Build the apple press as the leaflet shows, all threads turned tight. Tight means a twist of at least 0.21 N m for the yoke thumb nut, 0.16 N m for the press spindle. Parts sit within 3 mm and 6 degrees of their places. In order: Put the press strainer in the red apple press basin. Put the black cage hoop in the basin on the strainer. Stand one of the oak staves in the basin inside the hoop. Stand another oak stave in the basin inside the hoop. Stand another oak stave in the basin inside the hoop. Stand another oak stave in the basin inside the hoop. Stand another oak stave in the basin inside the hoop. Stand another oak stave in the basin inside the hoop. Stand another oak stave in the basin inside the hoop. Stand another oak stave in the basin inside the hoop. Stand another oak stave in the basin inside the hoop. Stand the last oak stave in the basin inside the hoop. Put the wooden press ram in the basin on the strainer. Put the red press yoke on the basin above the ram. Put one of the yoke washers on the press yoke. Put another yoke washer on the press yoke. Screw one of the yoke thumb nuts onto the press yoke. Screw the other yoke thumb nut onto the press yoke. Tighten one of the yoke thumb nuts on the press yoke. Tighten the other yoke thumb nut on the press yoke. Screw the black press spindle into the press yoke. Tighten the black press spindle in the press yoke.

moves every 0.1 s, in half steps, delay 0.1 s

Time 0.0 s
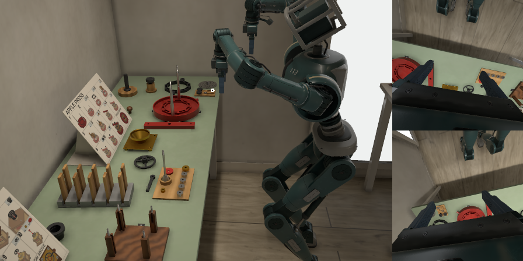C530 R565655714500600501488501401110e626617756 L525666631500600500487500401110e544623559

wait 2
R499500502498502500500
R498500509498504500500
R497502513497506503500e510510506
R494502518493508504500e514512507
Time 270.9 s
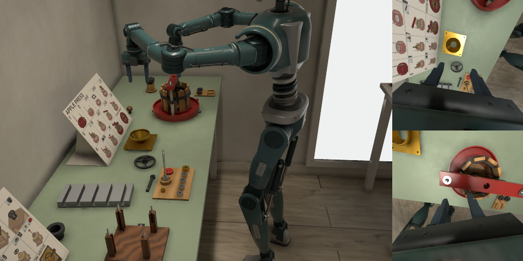C530 R478679702500600499480501598044e542621746 L436660637500600500599500488062e479614576

R588532576500546500500
R581534581499548498500
R571532590499552498500
R556532597501552497500
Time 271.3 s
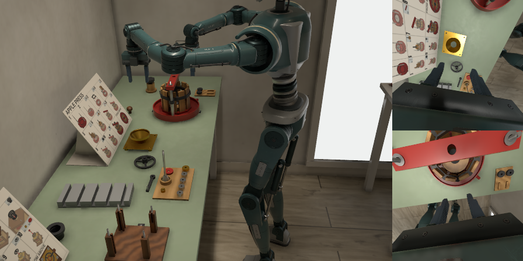C530 R496685719500600499515501599044e560624763 L436660637500600500599500488062e479614576

R541532602502552499500
R527532607502552499500
R513532611500552500500
R500530613500550500500
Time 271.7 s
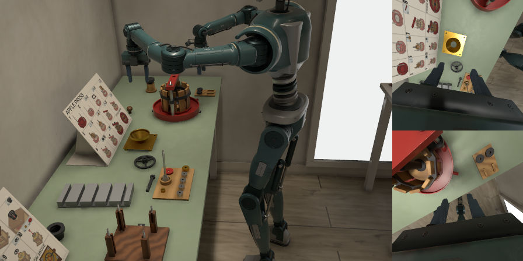C530 R504691738500600500547500588044e571626770 L436660637500600500599500488062e479614576

R492532613500548500500
R489538608500546500500
R489552600502544499500
R488566591503540501500
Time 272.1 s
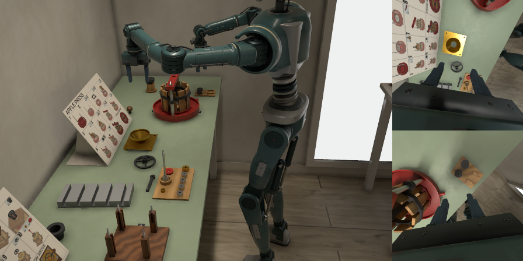C530 R503699762501600499576500565044e575629771 L436660637500600500599500488062e479614576

R488580573503534501500
R492588546501528502500
R494584520501518502500
R497566507501508502500
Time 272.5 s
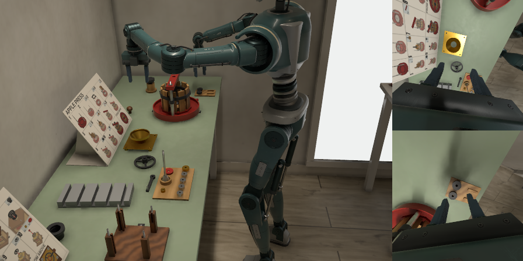C530 R502715778501600499590499543044e571636767 L436660637500600500599500488062e479614576

R497544499
R499520498
R499506498
hold
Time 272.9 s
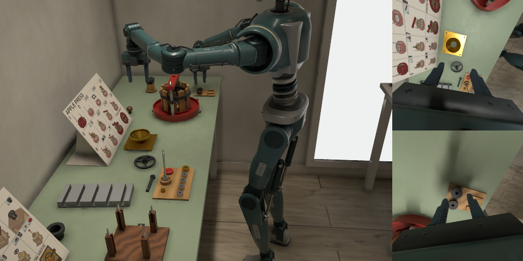C530 R501726779500600500592500539044e568641764 L436660637500600500599500488062e479614576

hold
hold
R499520498
R499538498
R501546497499500503500
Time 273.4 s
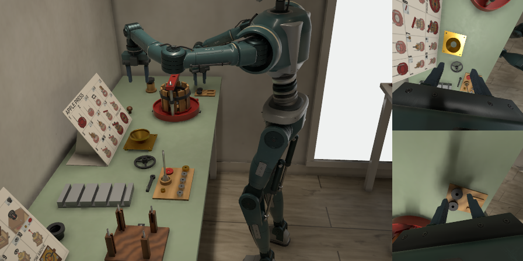C530 R501730779500600500592500540044e567644763 L436660637500600500599500488062e479614576

R500540500
R500532500
R499522498
hold
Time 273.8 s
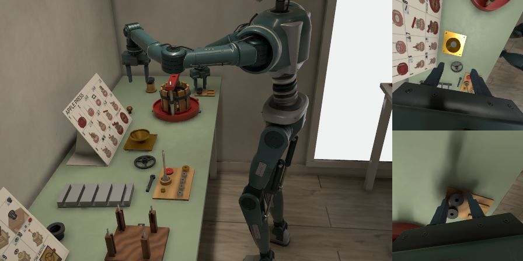C530 R501736779499600500592501539044e566647760 L436660637500600500599500488062e479614576

hold
R501500502
hold
R500500500500500500460
R500500500500500500460
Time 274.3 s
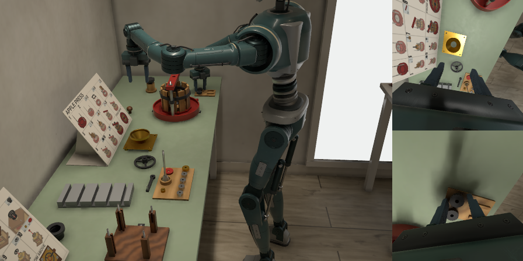C530 R501737779499600500592501539044e565648760 L436660637500600500599500488062e479614576

R500500500500500500460
hold
R500496500
R501476494
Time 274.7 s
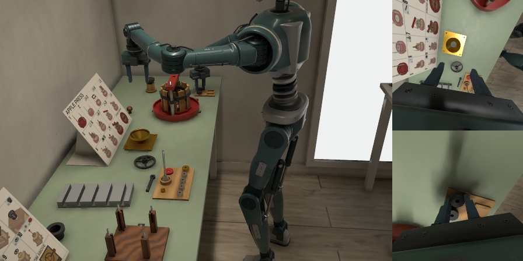C530 R501737779499600500592501539031e565648760 L436660637500600500599500488062e479614576

R503450483500498500500
R508434457499494498500
R510430431499490498500e529454534
R512432413500488500500
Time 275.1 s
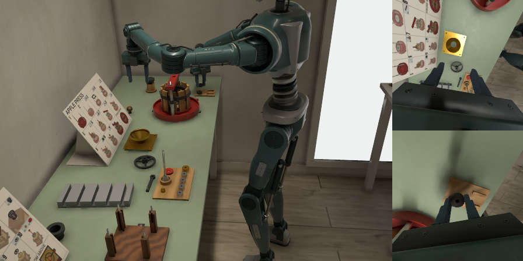C530 R502726772499600500591501542031e570643765 L436660637500600500599500488062e479614576

R514436405499488498500
R515438402499486498500
R510440402499486498500
R505440401499484498500
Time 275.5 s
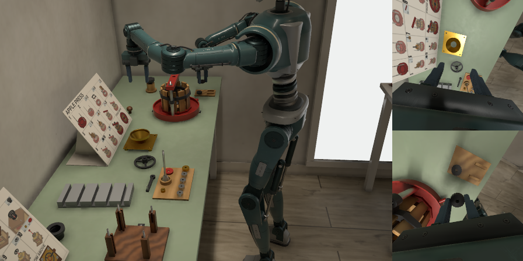C530 R505712752499600500586501551031e574635769 L436660637500600500599500488062e479614576

R498440401499484498500
R487438403499484498500
R476438405499484498500
R464436411500484500500
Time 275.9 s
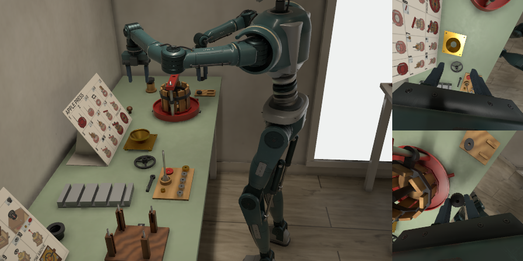C530 R503699732500600499579500561031e569631768 L436660637500600500599500488062e479614576

R454436415500484500500
R444438422500484500500
R436438427500484500500
R427440433500484500500
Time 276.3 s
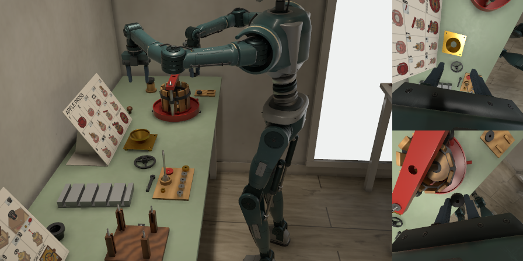C530 R493686714500600499572500570031e555626759 L436660637500600500599500488062e479614576

R422442436500486500500
R418446437500488500500
R419452438500488500500
R427472443498490501500
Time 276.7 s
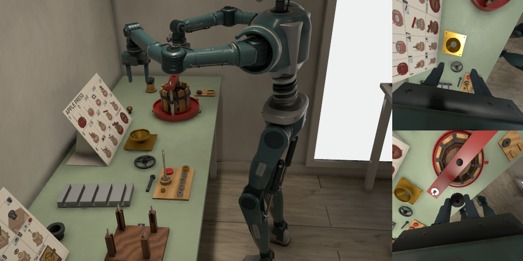C530 R476674700502600499564500577031e540620743 L436660637500600500599500488062e479614576

R438492452499492503500
R464520474
R486534493501498502500
R498528501
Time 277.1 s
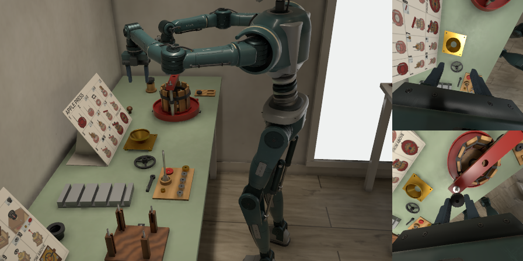C530 R465674692501600499560500580031e531618726 L436660637500600500599500488062e479614576

hold
R500502500
hold
hold
hold
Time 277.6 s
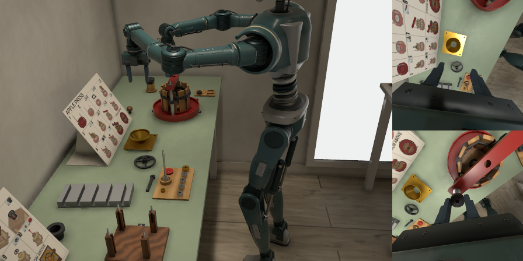C530 R465676692501600499560500580031e531620726 L436660637500600500599500488062e479614576

R500510500
R499520498
R499526498
R499526498
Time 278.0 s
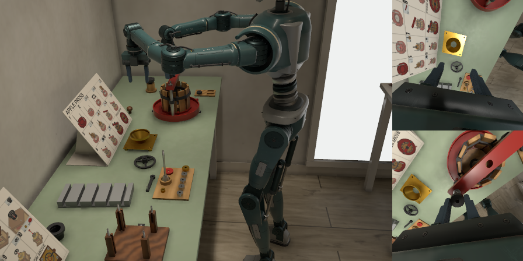C530 R465679692501600499560500580031e531621726 L436660637500600500599500488062e479614576

R499522498
R499518498
R500514500
R500512500
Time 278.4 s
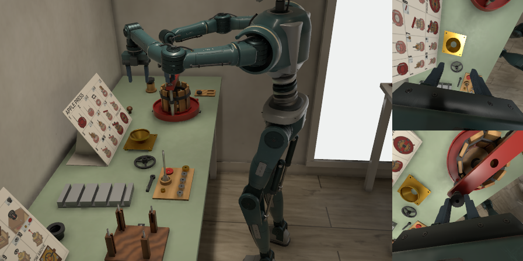C530 R465684691501600499560500580031e531624725 L436660637500600500599500488062e479614576

R500512500
R500512500
hold
hold
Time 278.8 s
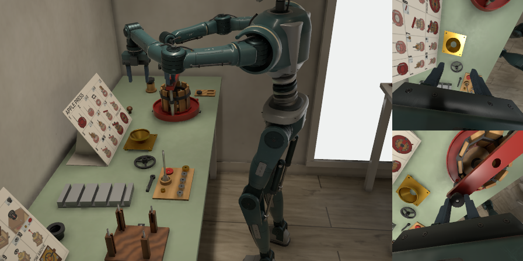C530 R465686691501600499560500580031e531625725 L436660637500600500599500488062e479614576

hold
R498500501
hold
hold
hold
R500500500
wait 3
R500500500500500500513
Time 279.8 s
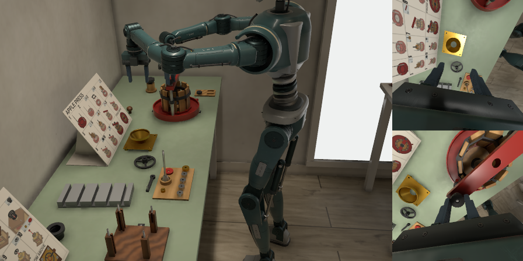C530 R465686691501600499560500580031e531625725 L436660637500600500599500488062e479614576

hold
hold
hold
R500494500
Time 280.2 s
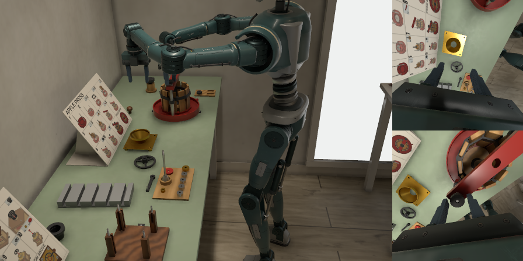C530 R465686691501600499560500580044e531625725 L436660637500600500599500488062e479614576

R501470504
R507452517500502500500
R524462556500508500500
R541484592499512498500
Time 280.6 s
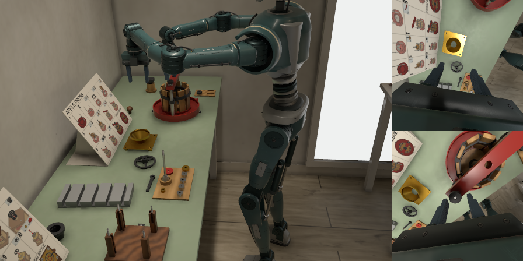C530 R467678696501600499562500579044e533621731 L436660637500600500599500488062e479614576

R550502613497516499500
R552514612498518501500
R552520612500518500500
R552522612500518500500
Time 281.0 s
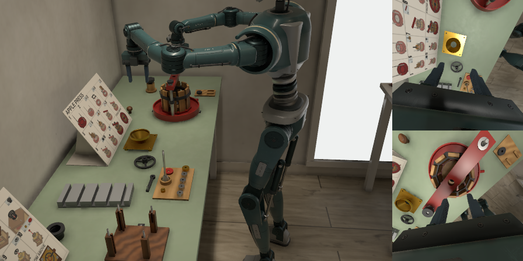C530 R477680717500600498570501571044e543622747 L436660637500600500599500488062e479614576

R549524611500520500500
R549530611499522498500
R548538610499522498500
R546548604500522500500
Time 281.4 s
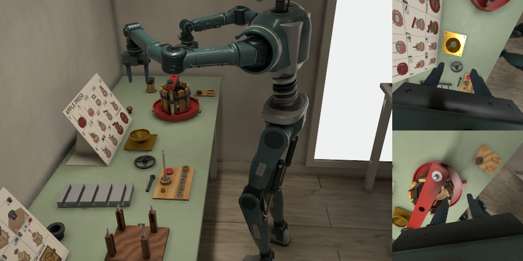C530 R488685741500600498580501560044e557625761 L436660637500600500599500488062e479614576

R545560597502520499500
R539572589500518500500
R532590575501518502500
R526602557501516502500
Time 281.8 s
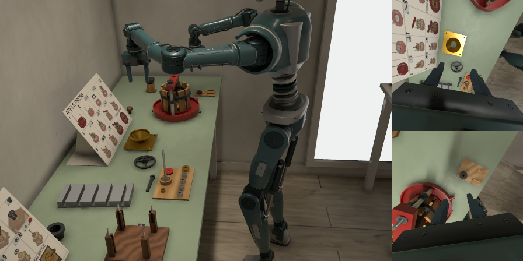C530 R497699762499600498588501547044e569630768 L436660637500600500599500488062e479614576

R516606535500514500500
R508598519500510500500
R502578506
R501554502
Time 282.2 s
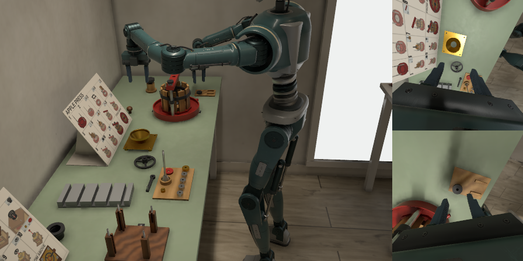C530 R500723769500600498592501539044e570641765 L436660637500600500599500488062e479614576

R499528498
hold
hold
hold
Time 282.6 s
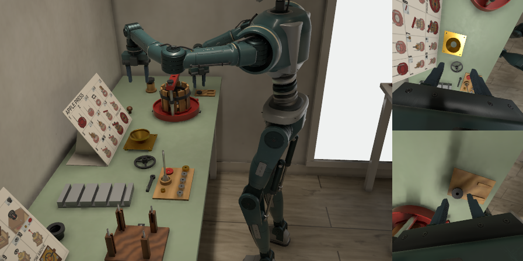C530 R500726768499600498592501539044e569643764 L436660637500600500599500488062e479614576

hold
R500518500503500501500
R502536499504500499500
R502542499
R500536500
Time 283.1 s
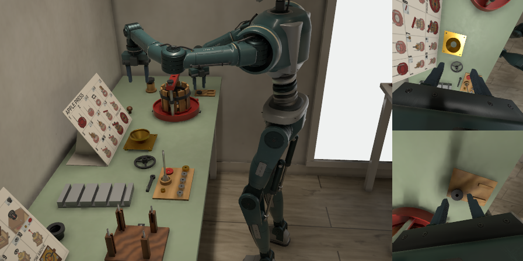C530 R500730768500600500592500539044e568644763 L436660637500600500599500488062e479614576

R499528498
R500518500
R500510500
hold
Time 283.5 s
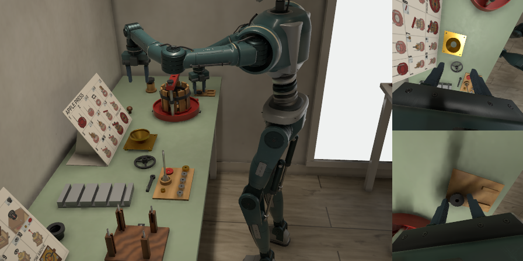C530 R500736768500600500592500539044e566647761 L436660637500600500599500488062e479614576

hold
hold
R500500500500500500460 L500500500500500500480
R500500500500500500460
R500500500500500500460
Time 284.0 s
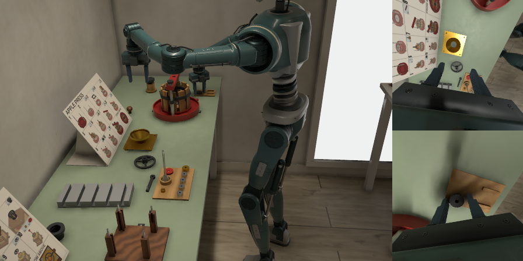C530 R500737768500600500592500539044e566648760 L436660637500600500599500488056e479614576

hold
hold
R500500500500500500460
hold
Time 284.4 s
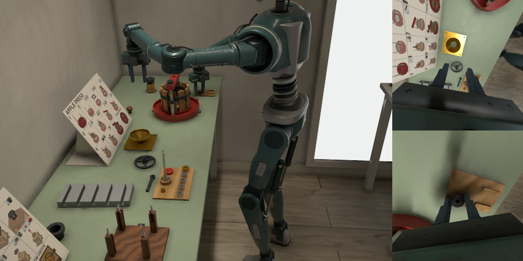C530 R500737768500600500592500539032e566648760 L436660637500600500599500488042e479614576

hold
R500484500500496500500 L507500514500494500500
R499458498500488500500 L520500537500486500500
R495432496500472500500 L534502564501474502500
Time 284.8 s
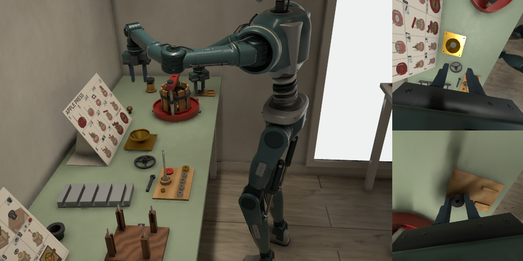C530 R500734768499600500591500541031e567647761 L437660639500600500600500491042e478614576

R490418492500454500500 L545504583501460502500
R485418488500444500500 L549506593500448500500
R480424484500440500500 L549506597500442500500
R479432483499440498500 L549508597500440500500
